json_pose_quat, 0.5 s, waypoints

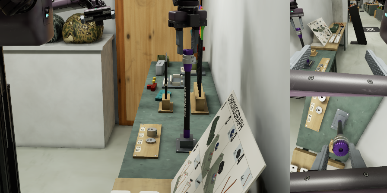R 612 -239 329, -1 0 -100, 92 39 -1, 38. L 297 157 382, 9 -99 -7, -99 -8 -14, 110. Base. Camera 478 -1564 583, 0 96 -29, 100 0 -1
{"right": {"position": [0.612, -0.239, 0.329], "rotation": [0.001, -0.550, -0.835, 0.003], "gripper": 0.038}, "left": {"position": [0.297, 0.157, 0.382], "rotation": [0.423, 0.506, -0.529, 0.535], "gripper": 0.110}, "base": [0.000, 0.000, 0.000]}

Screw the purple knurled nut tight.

{"right": {"position": [0.613, -0.239, 0.329], "rotation": [0.002, -0.552, -0.834, 0.003], "gripper": 0.000}, "base": [0.000, 0.000, 0.001]}
